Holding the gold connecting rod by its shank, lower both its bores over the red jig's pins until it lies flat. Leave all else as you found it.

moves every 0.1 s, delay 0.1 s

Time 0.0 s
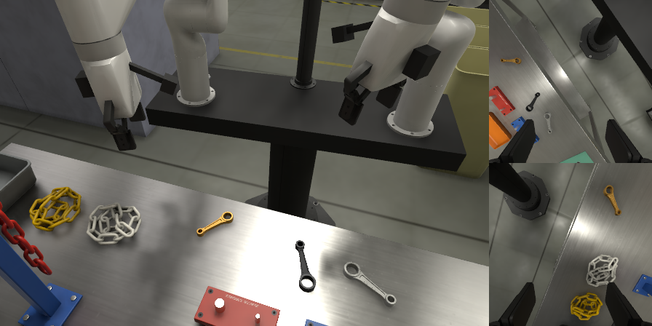C544 R443604379508599493506492400089e454513484 L547585368487599502580509560089e622513450

hold
R501500499500501500500
R502500498500504499500
R505500496500509498500
R508500495500514496500
R511500492500520495500
R513500489500525494500
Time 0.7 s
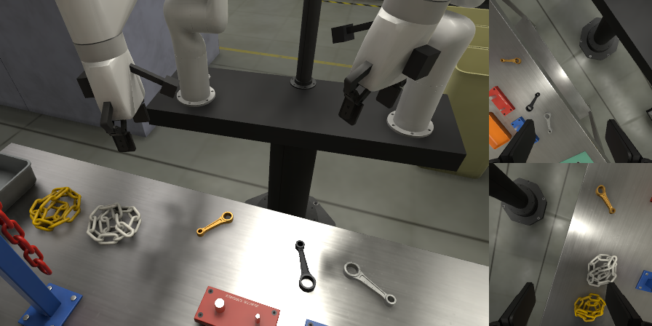C544 R445604378510599492494493400089e454513484 L547585368487599502580509560089e622513450

R516500487499529493500
R516500487498530493500
R516501488497531493500
R516502487496531493497
R516504487495531494500
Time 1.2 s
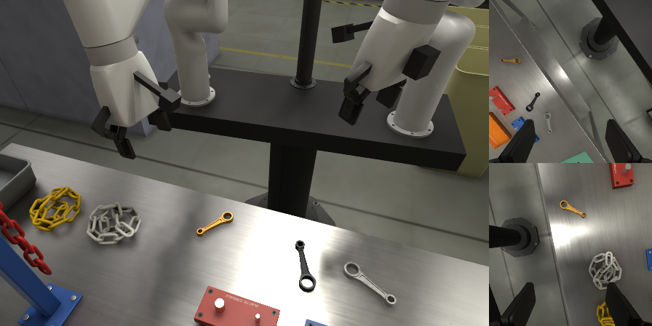C544 R452604371516597483446494416089e455513482 L547585368487599502580509560089e622513450

R515506486495531495491
R516509487494531495500
R516511486493531496489
R516512487493531496500
R516512487493531497488
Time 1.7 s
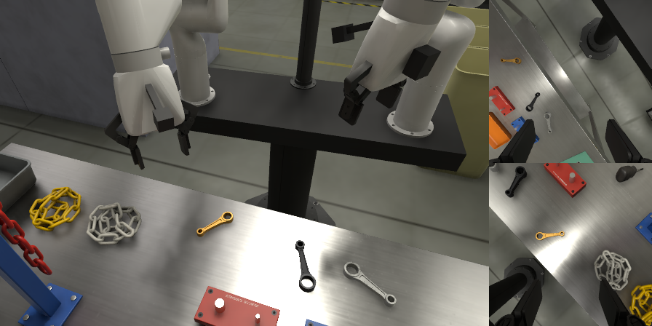C544 R460607365511594467409496458070e456513482 L547585368487599502580509560089e622513450

R513511488493530498500
R514511489493526499500
R512509489493524499490
R512509490494524500500
R512508490494524500500
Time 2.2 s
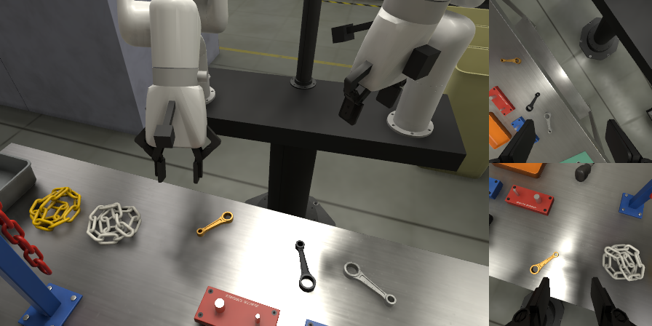C544 R467613359495589455400497506050e456514476 L547585368487599502580509560089e622513450

R512510490494526501491
R511511488493529501500
R514511487493530502496
R514510488494530504500
R512510489494529504500
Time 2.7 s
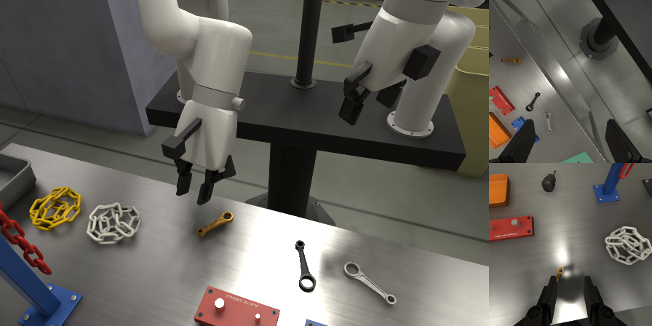C544 R474619352469583454417500556037e458518462 L547585368487599502580509560089e622513450

R511510492495524504500
R507509495497519503500
R506507495498513503500
R504506498499508502500 L500500500
R502505499499504501500
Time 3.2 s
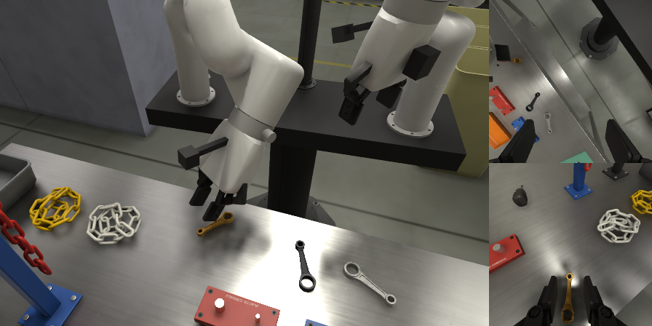C544 R478623349451578462440500580037e463524452 L547585368487599502580509560089e622513450

R500503499
R501503500
hold
hold
hold
hold
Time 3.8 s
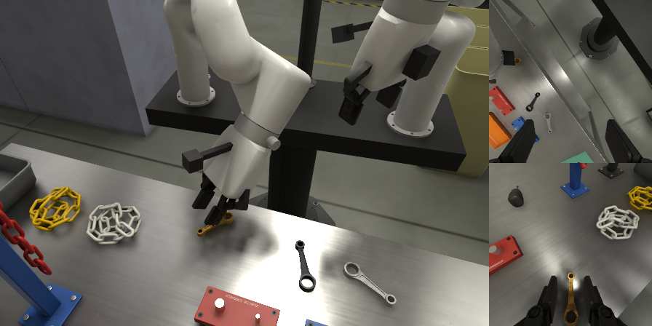C544 R479625349449578464442500582037e464525451 L547585368487599502580509560089e622513450

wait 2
R500503500500500500487
R500508500
R500514501501499500500
R501516501
R501516500
R501514500
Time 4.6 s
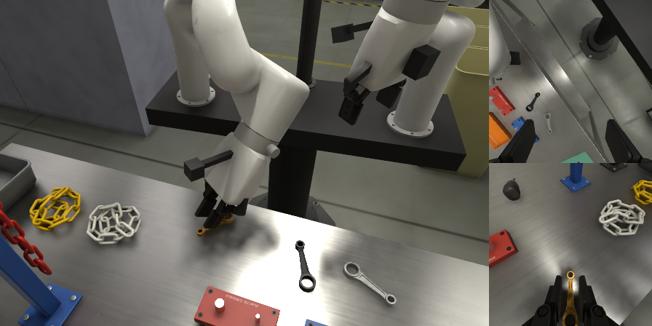C544 R479630349449578464442500581024e465526449 L547585368487599502580509560089e622513450

R499509500
R500507500
hold
R500502500
hold
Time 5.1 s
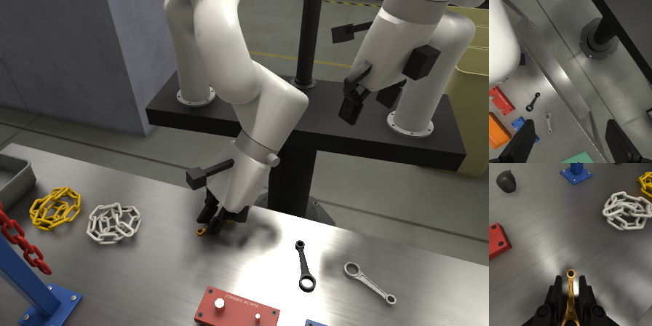C544 R479634349449578464442500581024e465528447 L547585368487599502580509560089e622513450

hold
hold
R500500499500500500476
hold
R500500500
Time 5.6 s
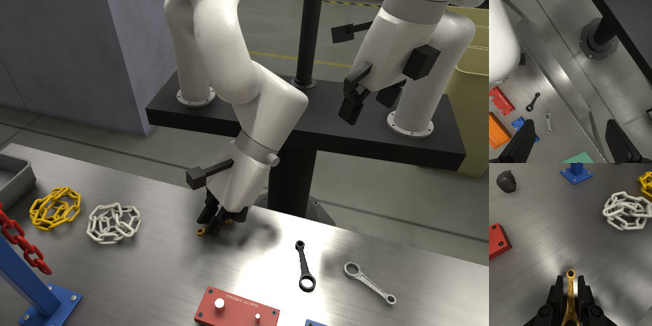C544 R479634349449578464442500581014e465528446 L547585368487599502580509560089e622513450

hold
R500499500
R500493500
R500486500
R501474499499499500500
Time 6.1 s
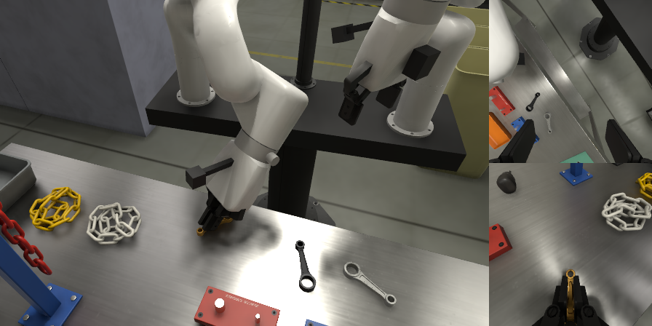C544 R479631349449578463442500581008e465527448 L547585368487599502580509560089e622513450

R500470499500498500500
R501472496500495500500
R502483493501490500500
R504494489501484501500
R505496484500478500500
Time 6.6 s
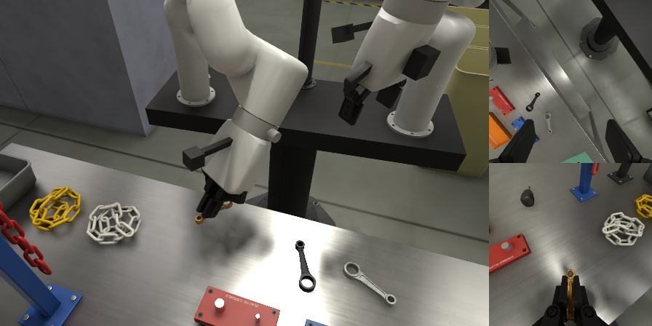C544 R480621347453578459433499575008e463523453 L547585368487599502580509560089e622513450

R507499480500474500500
R507500479499471499500
R508501479500470499500
R506502479500469499500
R507501478500469499500
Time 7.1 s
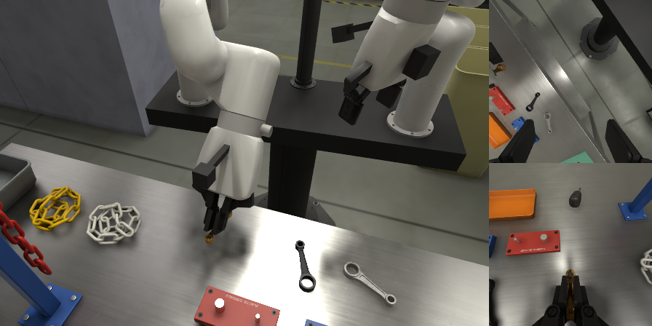C544 R484621336480578441405499531008e458524452 L547585368487599502580509560089e622513450

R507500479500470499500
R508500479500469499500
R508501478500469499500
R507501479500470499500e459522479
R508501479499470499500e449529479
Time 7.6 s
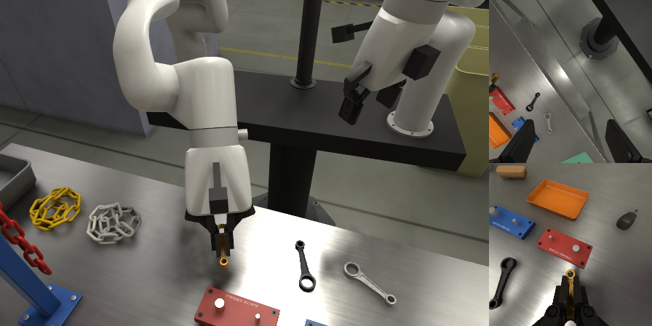C544 R488621326509579439401499484008e450528445 L547585368487599502580509560089e622513450

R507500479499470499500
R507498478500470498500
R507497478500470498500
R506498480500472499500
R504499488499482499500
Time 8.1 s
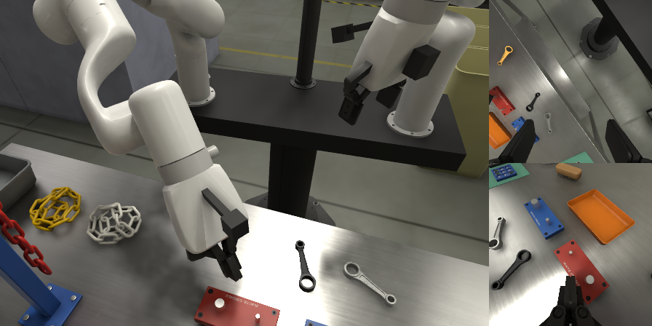C544 R492621315541579454426500433000e423552433 L547585368487599502580509560089e622513450

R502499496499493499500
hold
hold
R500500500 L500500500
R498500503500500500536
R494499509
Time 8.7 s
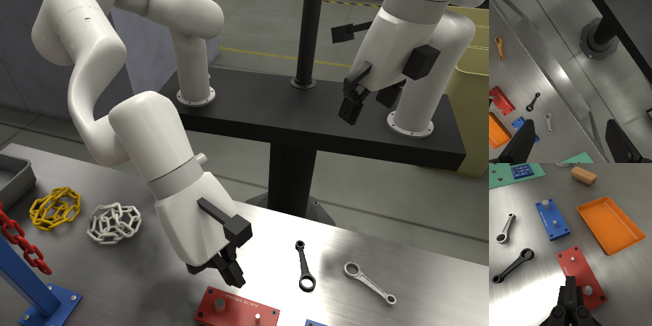C544 R492620314545578456430500428000e421555432 L547585368487599502580509560089e622513450

R488499519500501500500
R481499532500502500500
R474501543500503500500
R470502549500504500500
R470504551501503500500
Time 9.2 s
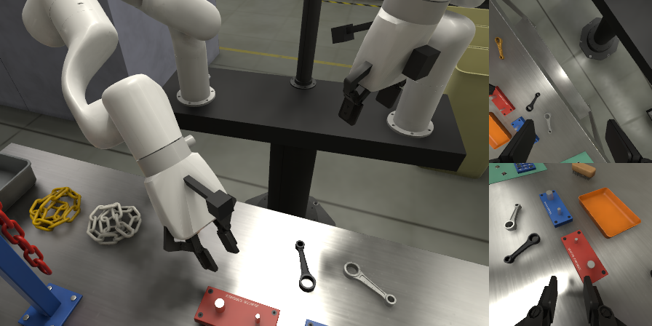C544 R483620328543578454428499431036e413545446 L547585368487599502580509560089e622513450

R471506550501503499500
R473507544
R480508534500502500500
R488505523500501500500
R494504512
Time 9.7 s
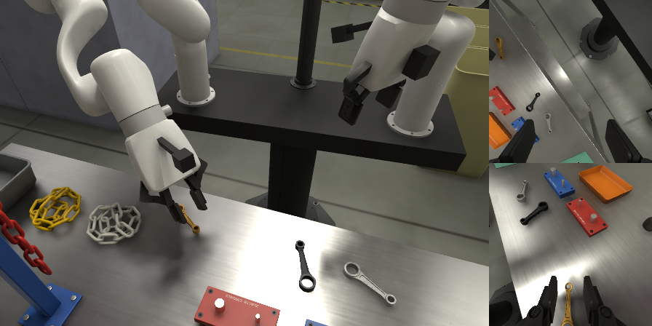C544 R471623348541578452425499434036e408538461 L546585368487599502580509560089e622513450

R496504504
hold
hold
hold
hold
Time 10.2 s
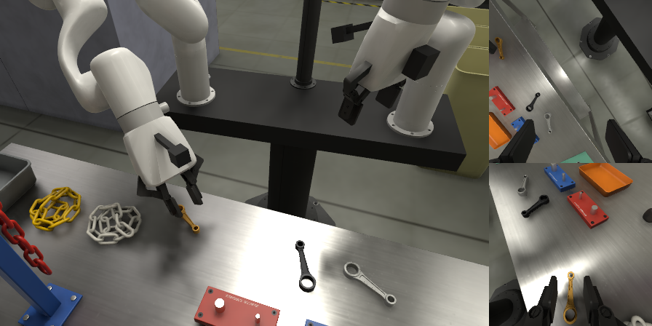C544 R469624352541578452424500435036e407537464 L546585368487599502580509560089e622513450

R500500500
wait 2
R500504500500501500487
R500508500
R500514500500501500500
R499516500500501500500
R500517501
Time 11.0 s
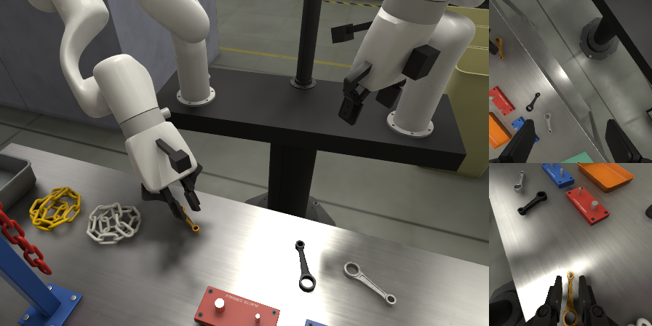C544 R469629352541578452423500436023e408537461 L547585368487599502580509560089e622513450

R500514501500501500500
R499511500
R500507500
R500504500
R500502500
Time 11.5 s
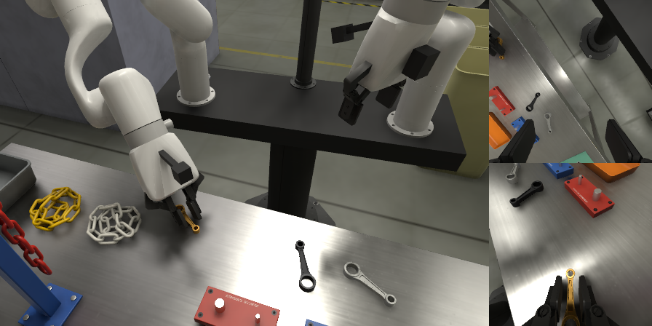C544 R469634352540578451423500436023e410538458 L547585368487599502580509560089e622513450

hold
hold
hold
R500500500500500500477
hold
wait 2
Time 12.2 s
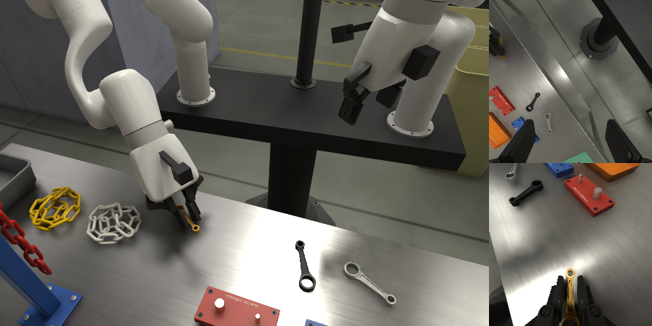C544 R469634352540578451423500436009e410538457 L547585368487599502580509560089e622513450

hold
hold
R500497500
R500490500
R501480499e492500512
R502471497500499500500e490500515
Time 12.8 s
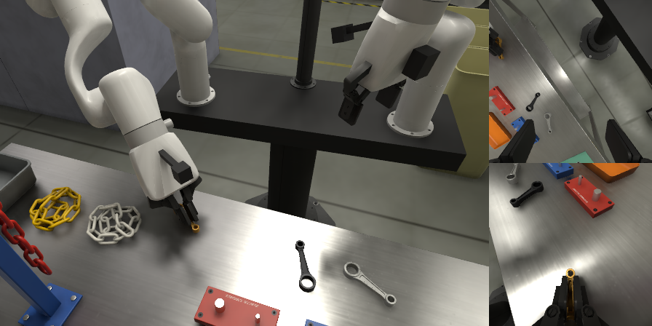C544 R469633352540578451423500436008e409538458 L547585368487599502580509560089e622513450

R505471489501496500500
R512477477500492500500
R520487465500488500500
R527494455500485500500
R529498450500483500500
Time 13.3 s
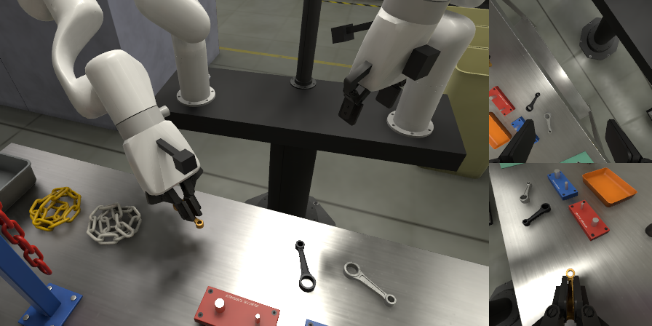C544 R474621343545578456430500429008e404544457 L547585368487599502580509560089e622513450

R530500448500482500500
R529500448500483500500
R530500449500483501500
R526503455499485501500
R521505463499488501500
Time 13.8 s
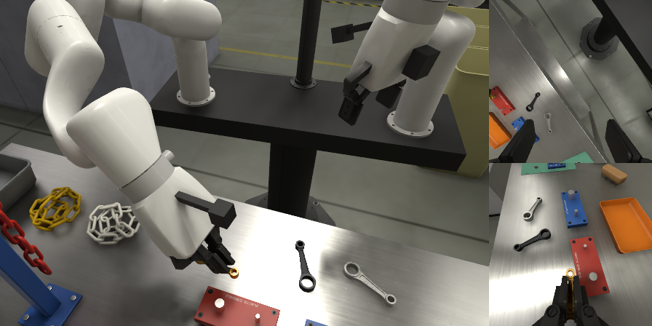C544 R489621318556578472455501411008e415564432 L547585368487599502580509560089e622513450

R513509474499492500500
R507508485499496500500
R502506493
R500502497
R500501499500500500500
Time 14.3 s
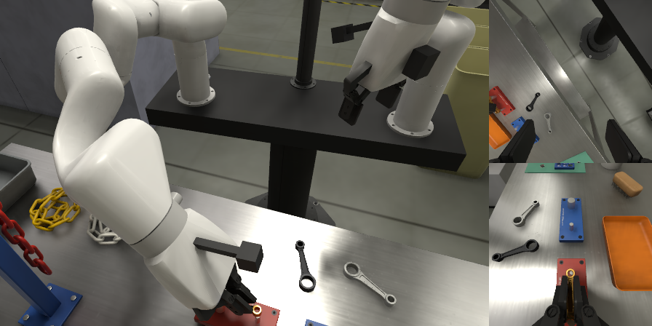C544 R496624306559578480468500405008e431574421 L547585368487599502580509560089e622513450

hold
R500500500
hold
hold
hold
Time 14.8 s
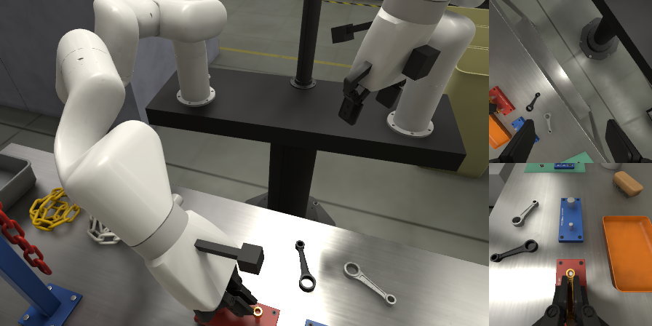C544 R496625306560578480468500405008e431574421 L547585368487599502580509560089e622513450

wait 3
R500501500
R500502499
hold
R500502500
R499502500
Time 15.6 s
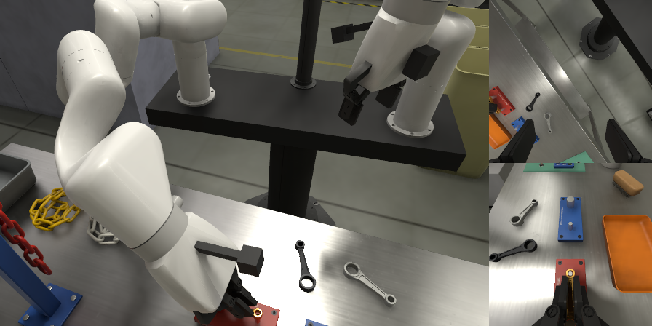C544 R496625306560578480468500405008e431575421 L547585368487599502580509560089e622513450

R499503500
R500503500
R500502500
R500503500
R499503500
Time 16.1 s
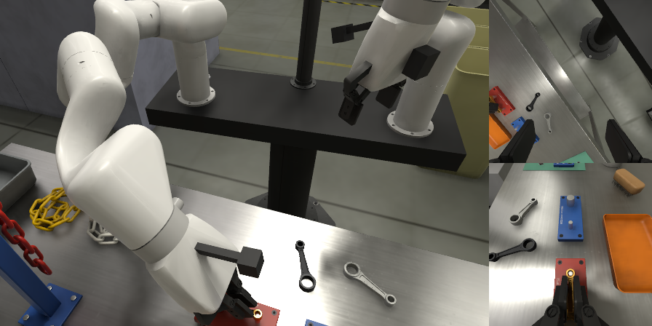C544 R496626306560578480468500405008e431575421 L547585368487599502580509560089e622513450

R499504500
R499504500
R499504500
R499505500
R499506500
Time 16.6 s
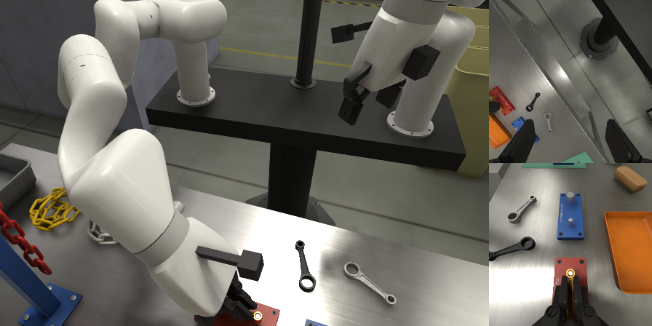C544 R496629306560578480468500405008e431576421 L547585368487599502580509560089e622513450

R499506500
R499506500
R499504500
R499503500
hold
hold
R500500500
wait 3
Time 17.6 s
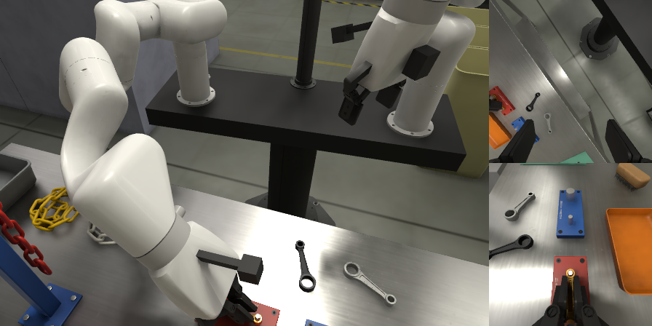C544 R496631306560578480468500405008e431577420 L547585368487599502580509560089e622513450

R500500500500500500517
hold
hold
hold
R501498500
R500493500
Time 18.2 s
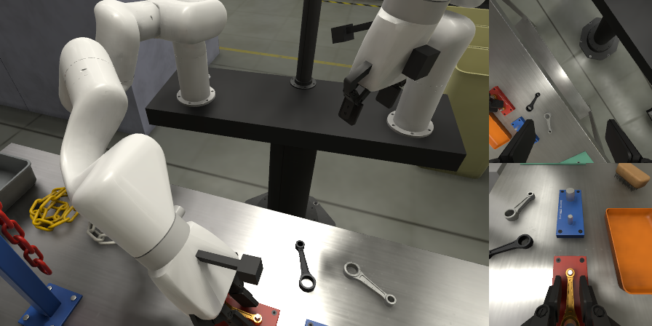C544 R496631306560578480468500405025e431577420 L547585368487599502580509560089e622513450

R499484500
R499472502
R498464508500500500540
R497460520500500500540
R494465530500500500540
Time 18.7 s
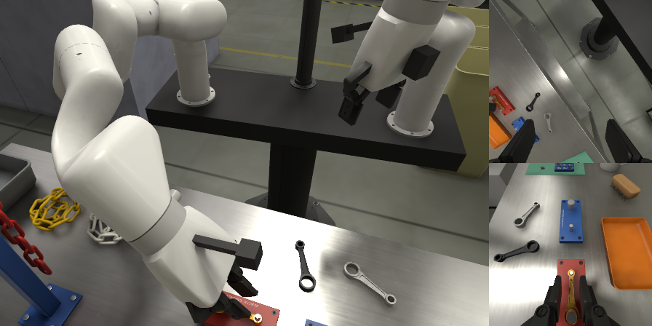C544 R495621307560578480468500405025e430572422 L547585368487599502580509560089e622513450

R492474535500500500540
R494484533501500500539e472483523
R496493524e481491516
R498498512
R500500504
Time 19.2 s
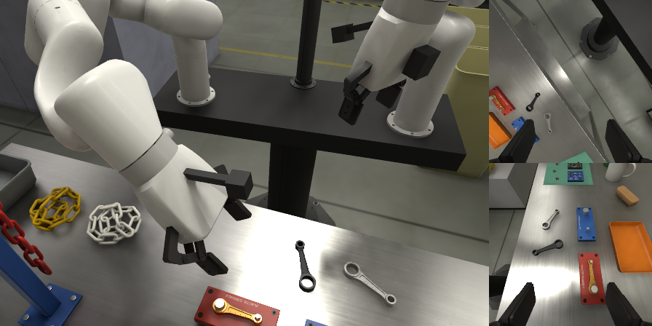C544 R492609322559578479467500406089e416560433 L547585368487599502580509560089e622513450

L500500500
hold
hold
hold
R500500500
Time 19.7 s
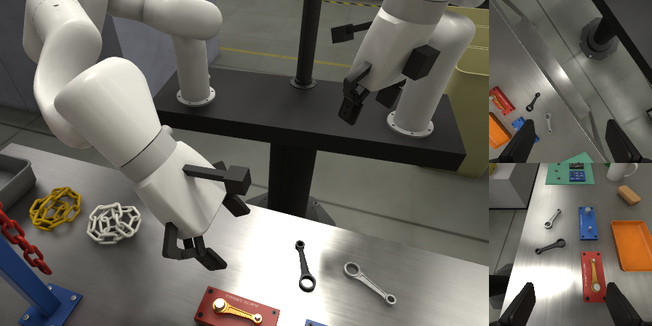C544 R492609323559578480467500405089e415560433 L547585368487599502580509560089e622513450

hold
hold
hold
hold
hold
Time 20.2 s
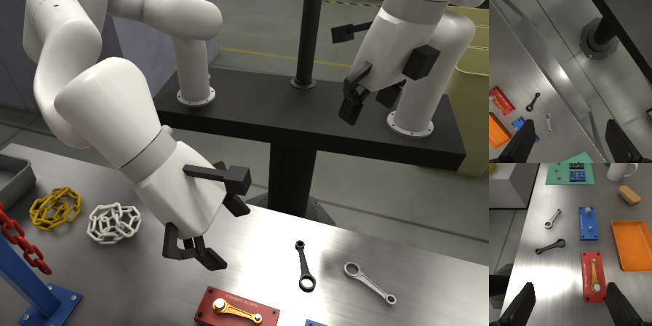C544 R492609323559578480467500405089e415560433 L547585368487599502580509560089e622513450

done
